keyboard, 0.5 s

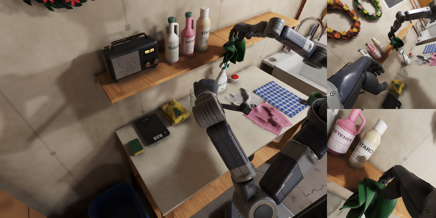R 352 528 1008, -24 89 39, -47 -45 76, 10, tips 10 32 125, 22 56 125, 4 59 126, -13 52 122, -27 52 110. L 142 504 536, 7 88 47, -13 47 -87, 29, tips 15 -25 124, 21 -68 125, 4 -69 125, -13 -68 122, -27 -71 109. Base. Camera 1055, -3 72 69, 100 5 0

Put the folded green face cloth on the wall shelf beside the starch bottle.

R> a19 f8 w32 x10
